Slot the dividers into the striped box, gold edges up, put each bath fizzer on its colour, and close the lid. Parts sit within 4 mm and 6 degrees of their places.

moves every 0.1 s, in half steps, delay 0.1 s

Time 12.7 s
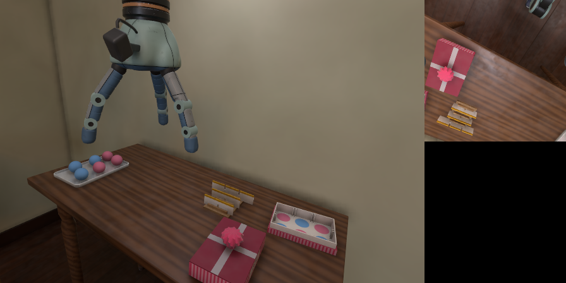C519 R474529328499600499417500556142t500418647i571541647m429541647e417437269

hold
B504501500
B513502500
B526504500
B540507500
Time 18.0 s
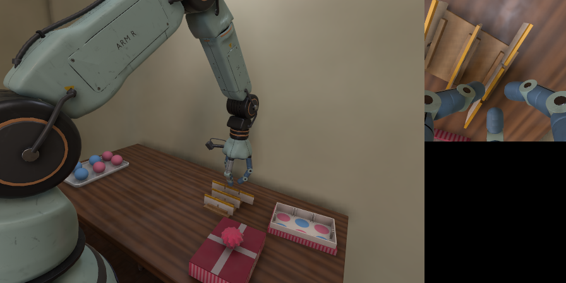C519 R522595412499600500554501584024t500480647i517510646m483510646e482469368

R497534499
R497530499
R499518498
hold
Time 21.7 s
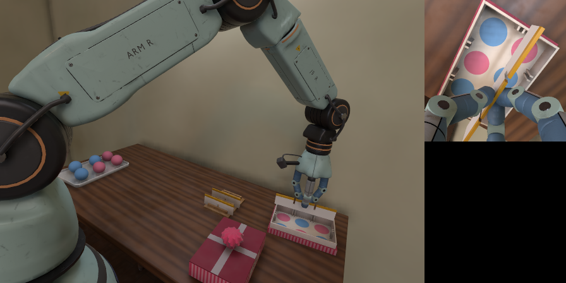C519 R568590377499600500542500591000t500491647i506505646m494505646e502475351

R504512499
hold
Ri487485488m513486489
hold
R499504503498500501500
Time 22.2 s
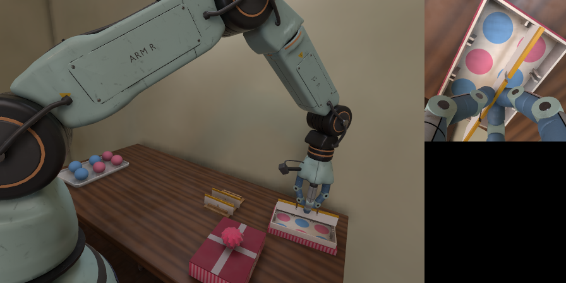C519 R569592377500600500542500591000t500491647i506504646m494505646e504477351

R499508503494502502500
R499512503493502503500
R499514503i488485489
R501516502
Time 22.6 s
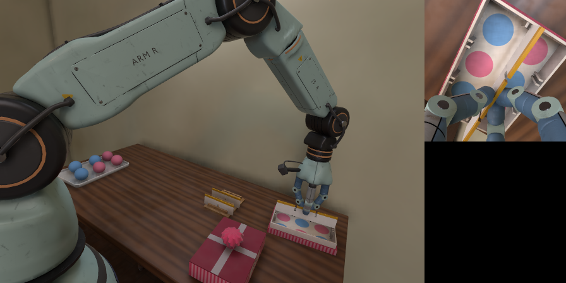C519 R569594377498600496543504590000t500491647i506504646m494504646e505479352

R500514500
R500516500
R500522500
R500526500t500518490m512486490
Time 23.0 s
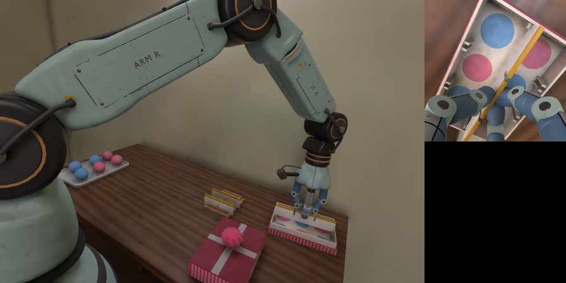C519 R569598377498600496543505590000t500491647i506504646m494504646e506481353

R500526500
R500518500
R500508500i489485490
hold
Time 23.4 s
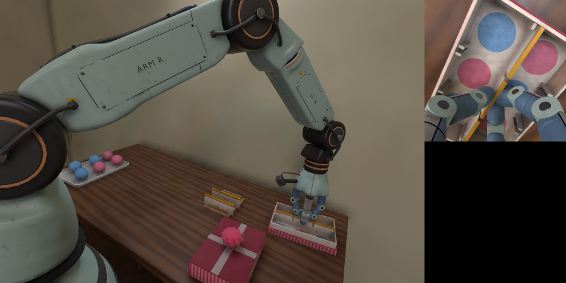C519 R569602377498600496543504590000t500491647i506504646m494504646e507484354

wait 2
Rt500514493i492488493m510491493
Rt500505498i497496498m503496498
Rt500499500i501501500m499500500
Rt500497500i503502500m497501500
Rt500495500i504502500m496502500
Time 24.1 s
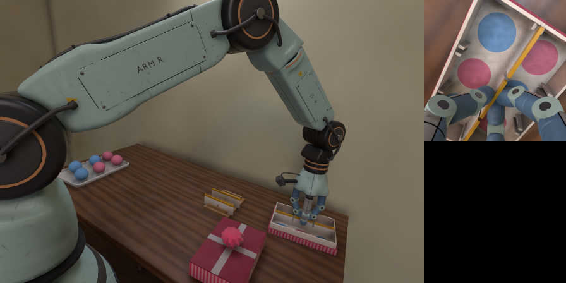C519 R569602377498600496543504590003t500489648i507505647m493505646e507484354

Rt500489499i511505500m489506500
Rm489506500
Rt500494499i507503500m493503501
Rt500499499
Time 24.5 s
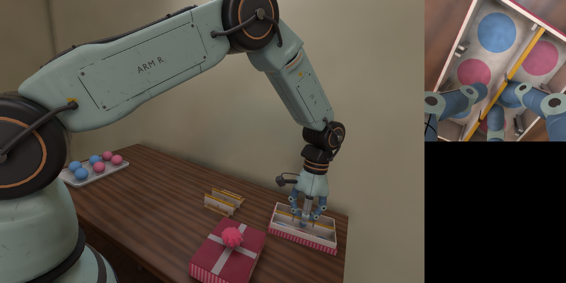C519 R569603377498600496543504590020t500480647i514509646m485509646e507484354

Rt500501500
Rt500501500
hold
hold
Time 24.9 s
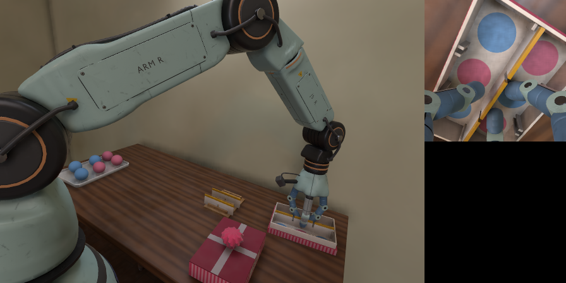C519 R569603377498600496543504590024t500479647i517510646m482510647e507484354

hold
hold
R500482500
R496460500
R472448506500502500500
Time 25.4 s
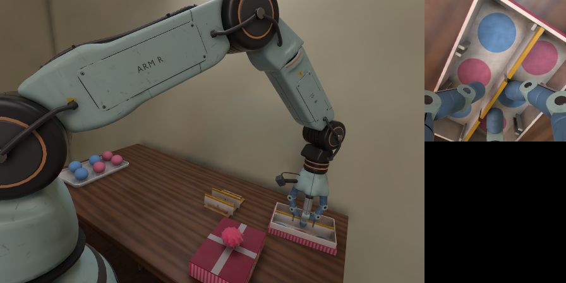C519 R569601377498600496543504590024t500480647i517510646m482510647e507484353

R446448517502504499500
R421466524502504499500
R402488530501506502500
R396500532501506502500
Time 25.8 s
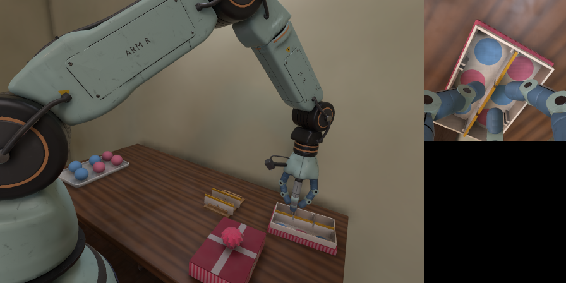C519 R558591380499600497545503589024t500480647i517510646m482510647e498472353

R396500532502506499500
R395500532502506499500
R394500531503506501500
R394500531503504501500
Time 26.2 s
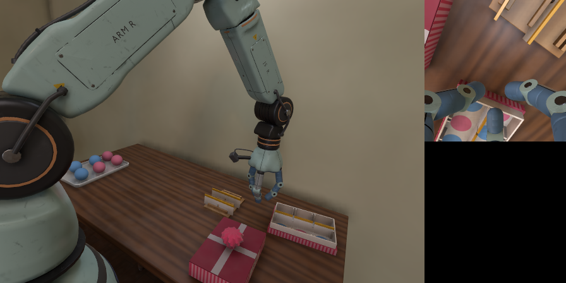C519 R532591388500600498550502587024t500480647i517510646m482510647e484462357

R398502531503504501500
R404504529503504501500
R414506527503504501500
R436514518501504502500
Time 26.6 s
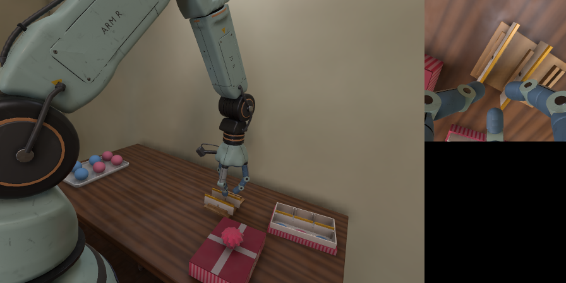C519 R513591394500600499552500585024t500480647i517510646m482510647e476458359

R463518510
R485514506
hold
hold
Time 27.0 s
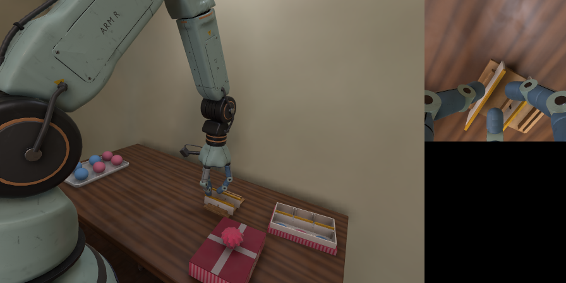C519 R503594397500600499554501584024t500480647i517510646m482510647e473458361

R500500500
R500502500
R500512500
R500522500500502500500
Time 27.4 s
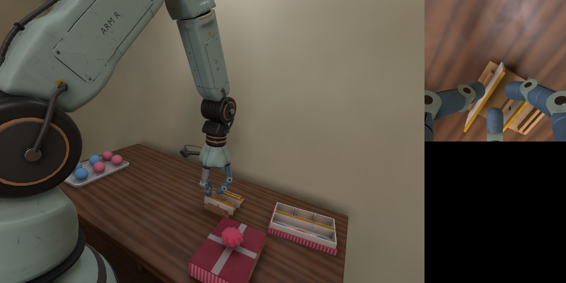C519 R503596397499600500554501584024t500480647i517510646m482510647e473459362

R500526500
R500522500
R500514500
hold
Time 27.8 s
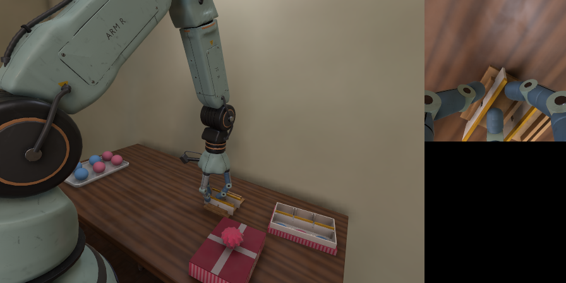C519 R503600397499600499554501584024t500480647i517510646m482510647e475461364

hold
hold
Rt500505500i496498500m505497500
hold
Rt500505500i496498500m505497500
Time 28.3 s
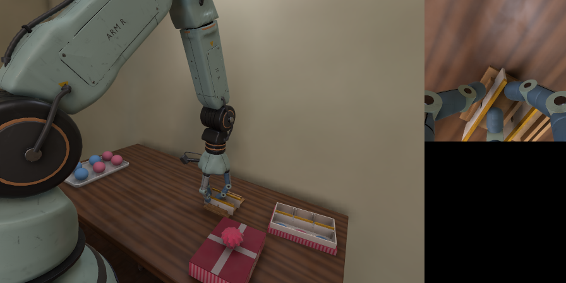C519 R503600397500600500554501584020t500482647i516509647m484509647e475461364

Rt500505500i496497500m505497500
Rt500505500i496497500m505497500
Rt500505500i496497500m505497500
Rt500505500i495498500m506497499
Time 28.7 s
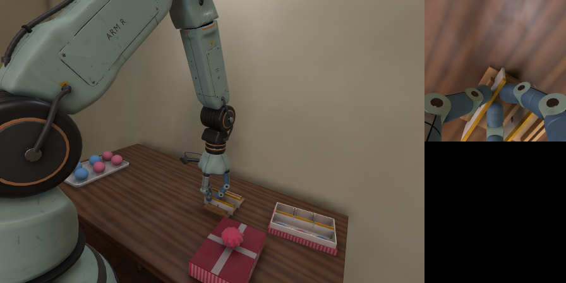C519 R503600397500600500554501584008t500488647i511506647m490506647e475461364

Rt500500499i495498500m506497499
Rt500504498i496498498m505497497
Rt500509495i490493493m511492493
Rt500516492i485490489m516489488
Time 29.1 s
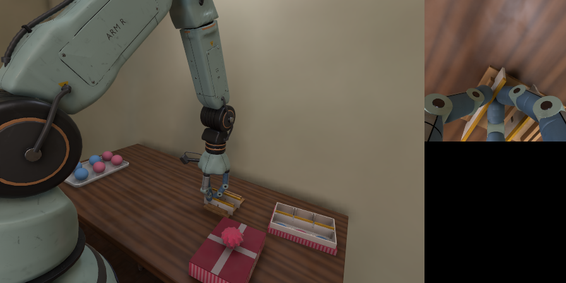C519 R503600397500600500554501584003t500489647i508505647m494505647e475461364

Rt500516491i484490487m518489486
R500492500
R500474500i484490489m517489487
R502456499500504500500
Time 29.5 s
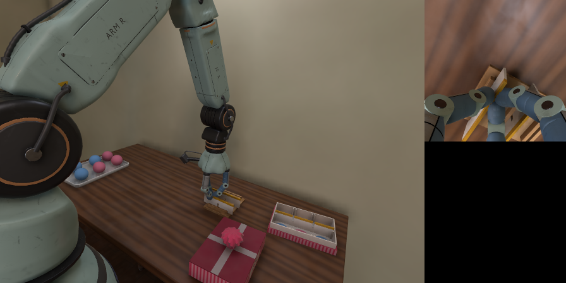C519 R503599397500600500554501584000t500491646i506504645m495504646e475461364

R507440497500510500500
R525442492500518500500
R549462487500528500500
R568480487500536500500
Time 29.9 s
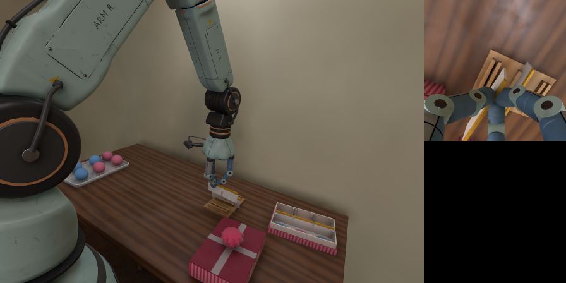C519 R507587396500600500563500578000t500491646i506505645m495504646e471455358

R573494484500538500500
R573498484500540500500
R573500482500538500500
R574500482500538500500
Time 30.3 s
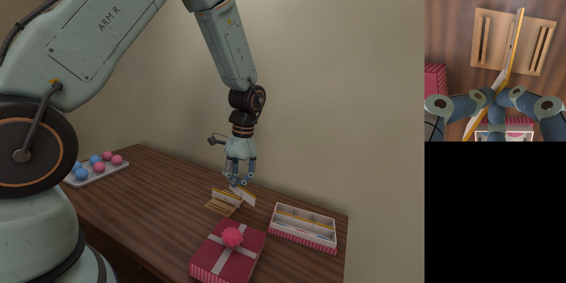C519 R525585392499600500585501553000t500491646i506505645m495504646e479458356

R573500484500538500500
R573500484500538500500
R573500484499538498500
R573500482499538498500
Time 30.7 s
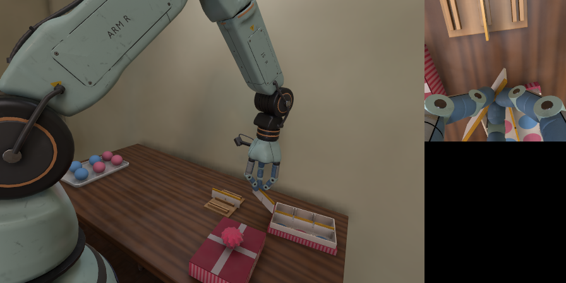C519 R539585389499600500595501531000t500491646i506505645m495504646e486462355

R573500482500538500500
R573500484500538500500
R575500484499538498500
R573500482499538498500
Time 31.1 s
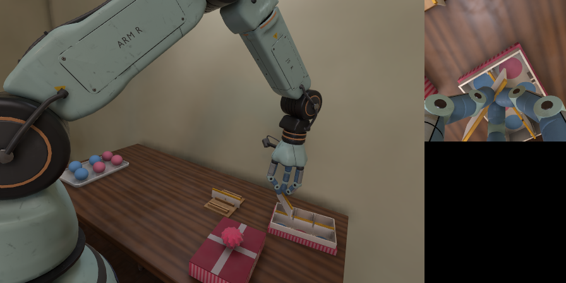C519 R557586385499600500600501498000t500491646i506505645m495504646e496470353

R573500482500538500500
R571504485500536500500
R571512485499538498500
R555520487499532498500
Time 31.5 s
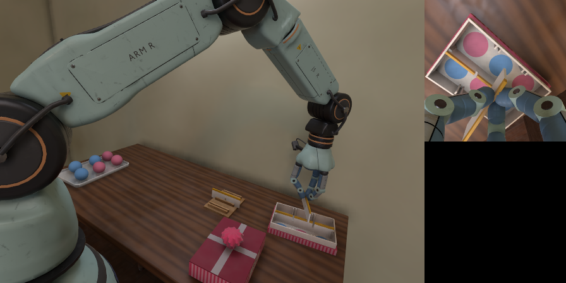C519 R571586381498600500596502473000t500491646i506505645m495504646e503476352

R533528491500524500500
R516526498502514499500
R506512500501506497500
hold
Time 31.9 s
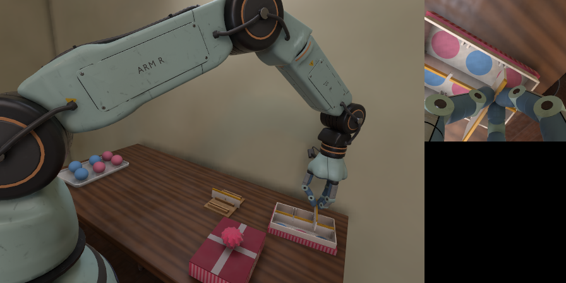C519 R578591380498600500591502458000t500491646i506505645m495504646e509485352

hold
hold
R500504500500500504500
R499508498501500508500
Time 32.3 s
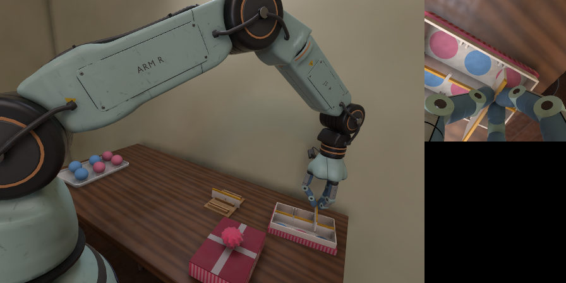C519 R578591380499600500591501458000t500491646i506505645m495504646e509484352

R501510497501500508500
R502508499
R500510500
R500512500
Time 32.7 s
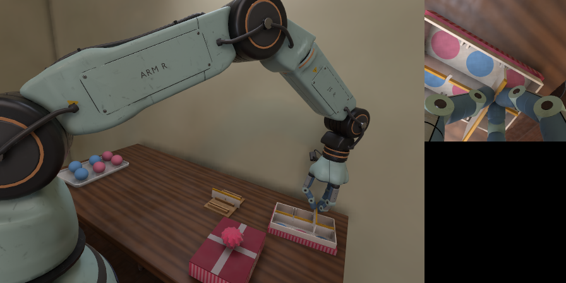C519 R578593380494600500590505458000t500491646i506505645m495504646e511488351

R500516500
R501520502
R501522502m516488488
R500524500
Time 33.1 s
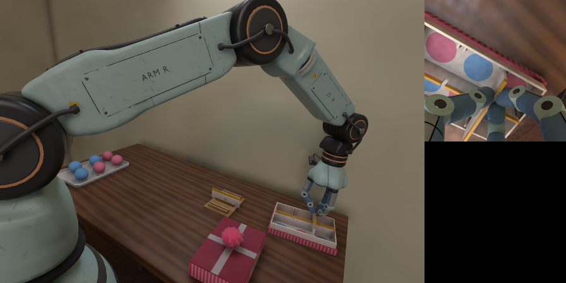C519 R578597380494600500590505458000t500491646i506505645m495504646e512490352

R500522500
R500520500
R500514500
hold
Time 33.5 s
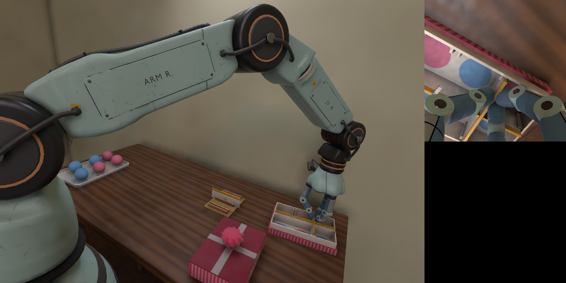C519 R578602380494600500590505458000t500491646i506504645m495504646e513493352

hold
Rt500511494i488492492m512491491
Rt500504498i496497497m504497497
Rt500499500i501501500m499500500
Rt500497500i503502500m497501500
Rt500496500i503502500m497502500
hold
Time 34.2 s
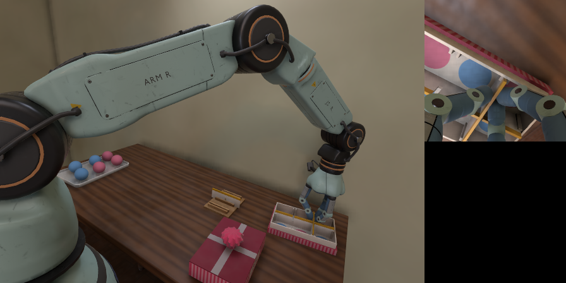C519 R578602380494600501590505458004t500488646i508506645m493506646e513493352

Rm498501500
Ri501500500m497501500
Ri502500501m496501500
Ri502500501
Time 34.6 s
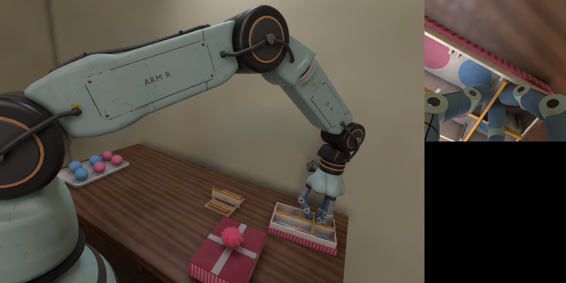C519 R578602380494600501590505458009t500486646i510507645m490507646e513493352

R502500499t500499500i502501501
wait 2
Ri501500500m499500501
hold
R500496500m498500501
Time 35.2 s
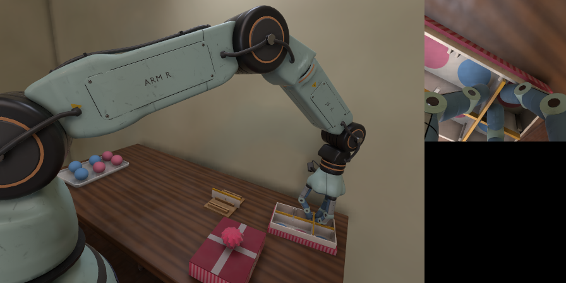C519 R578602380494600500590505458013t500485646i512507646m488507646e513493352

R499480498
R497464499
R485454506500488500500
R470454512499474498500m501500500
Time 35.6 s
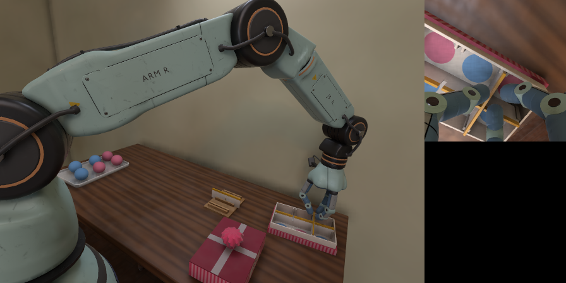C519 R577595380494600500592505461014t500485646i513507646m487507647e511488352

R453468518499468498500
R442486522500466500500
R439496526502464499500
R438500524502464499500
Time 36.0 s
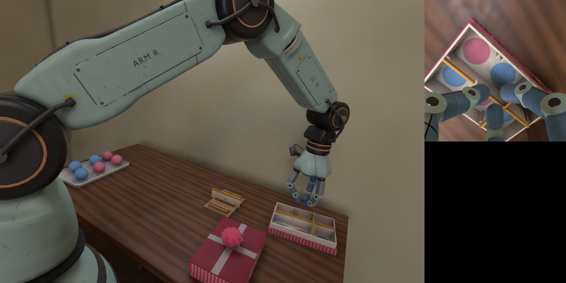C519 R567591384496600500598504482013t500485646i513507646m487507647e505480354

R437500525500462500500
R435500525500462500500
R437500525500464500500
R438500524500464500500m499500500
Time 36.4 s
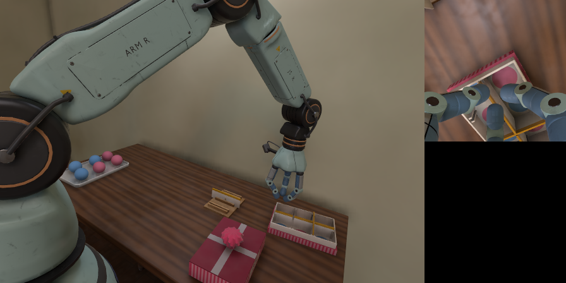C519 R553591389497600499599503511013t500485646i513507646m487507647e497473356

R437500525500464500500
R437500525502464499500
R438500524502464499500
R438500524500464500500
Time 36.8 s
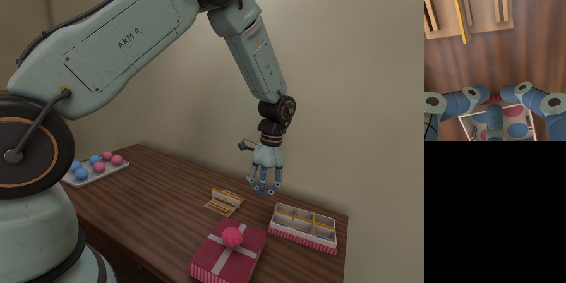C519 R539591395498600499593502538014t500485646i513507646m487507647e490468359

R437500525500464500500
R437500525500464500500
R437500525502464499500
R436502523502464499500
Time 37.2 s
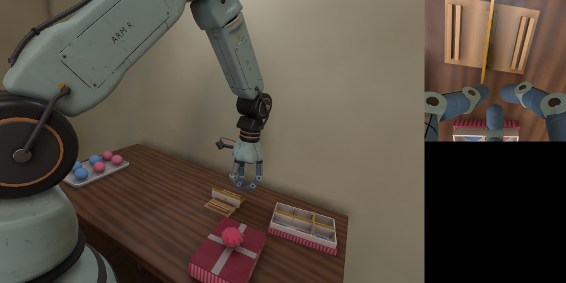C519 R526591400499600499579501562014t500485646i513507646m487507647e483464361

R438502524500464500500
R440506523500464500500
R453514518500472500500
R468518512501480502500
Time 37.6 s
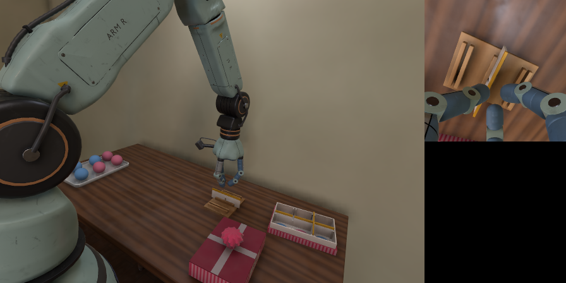C519 R512592405500600499559501580014t500485646i513507646m487507647e477461363

R486512508
R496504501500498500500
hold
hold
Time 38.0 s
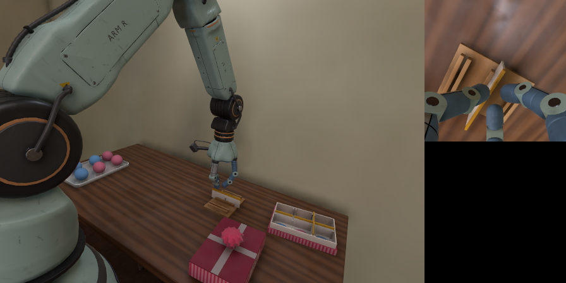C519 R510594406500600500554501584014t500485646i513507646m487507647e475462365

R500514500t500495500i505503500m496503500
R500526500
R500528500
R500524500
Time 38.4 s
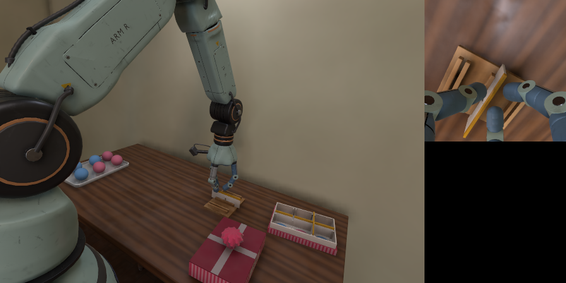C519 R510598406500600499554501584022t500481646i516509646m484509647e477464367

R498516501
hold
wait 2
Rt500504500i496498500m504497500
hold
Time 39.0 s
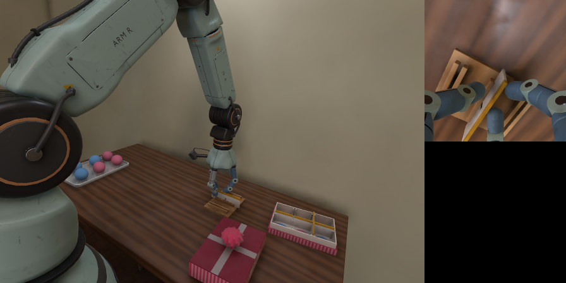C519 R509600406500600500554501584024t500480646i518510646m483510647e478466368

Rt500504500i496498500m505497500
Rt500504500i496497500m505497500
Rt500504500i496498500m505498500
Rt500504500i496497500m505497500
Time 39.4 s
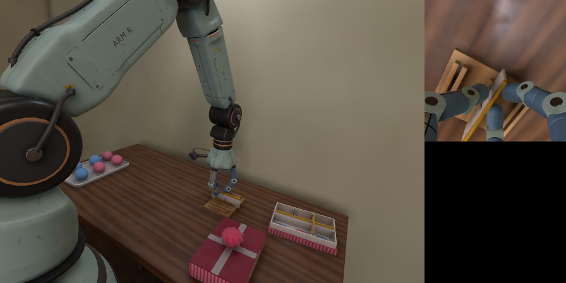C519 R509600406500600500554501584014t500485646i514508647m487507647e478466368

Rt500504500i496498500m505497500
Rt500504500i496497500m505497499
Rt500499500i495497500m506497499
Rt500499500i495497500
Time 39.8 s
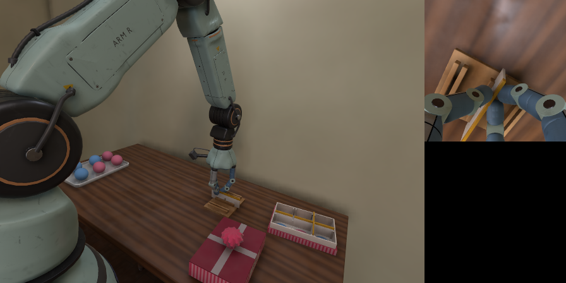C519 R509600406500600500554501584005t500488647i509506647m492505648e478466368

Rt500502499i498499499m502498499
Rt500509496i492496494m508495494
Rt500514493i485492489m515491489
Rt500517491i481489486m519488485
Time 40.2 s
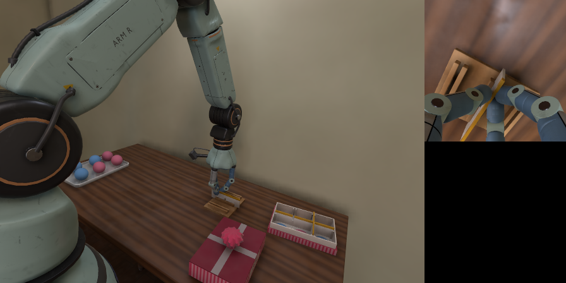C519 R509600406500600500554501584002t500488647i507504647m494504647e478466368

R500490500m518489486
R500474500t500515492
R502458499500502500500m518489487
R503444497500508500500
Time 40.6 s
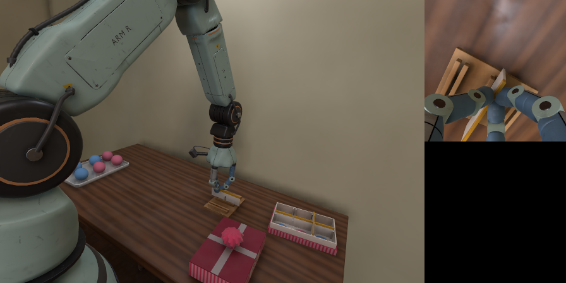C519 R509598406500600500554501584000t500490646i506504646m495504646e477464367

R515444494500518500500
R534460487500528500500
R549476483501536502500
R555488481501538502500
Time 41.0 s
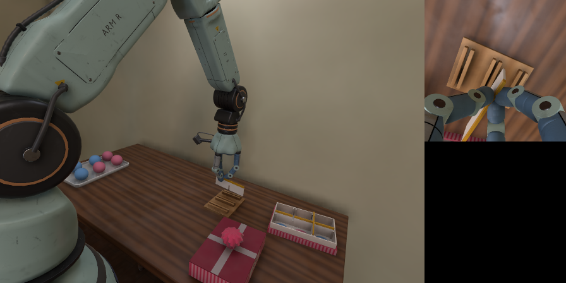C519 R513587405500600500564500576000t500490646i506504646m495504646e474459361

R557498480498538501500
R555500481497538499500
R557500480499538498500
R556500478500538500500
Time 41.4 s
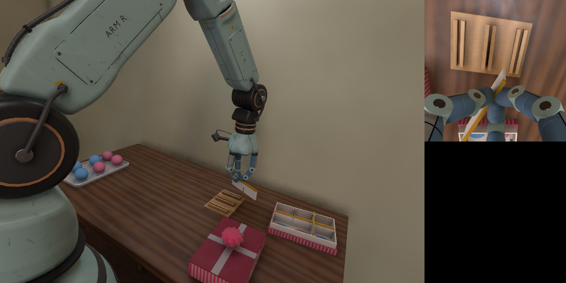C519 R525585401499600499584501554000t500490646i506504646m495504646e480461360

R556500478500538500500
R555500481500536500500
R555500481500538500500
R557500480499538498500
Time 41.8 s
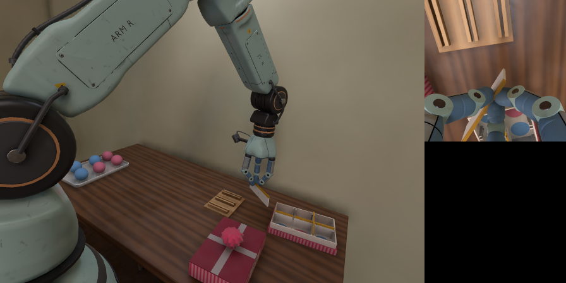C519 R539585395498600500597502525000t500490646i506504646m495504646e488465358

R556500478499536498500
R556500478500538500500
R556500478500538500500
R555502481499536498500
